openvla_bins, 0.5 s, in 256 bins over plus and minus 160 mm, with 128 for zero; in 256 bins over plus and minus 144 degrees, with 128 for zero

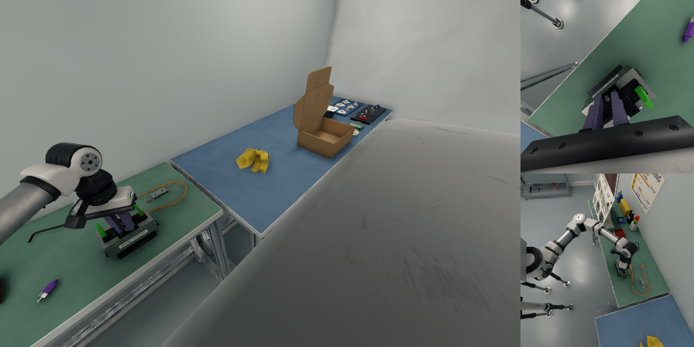R -371 145 533, 0 77 64, -96 19 -23, 16. Base. Camera 539, 0 -77 -64

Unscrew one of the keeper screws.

128 128 128 128 129 128 0 128 128 128
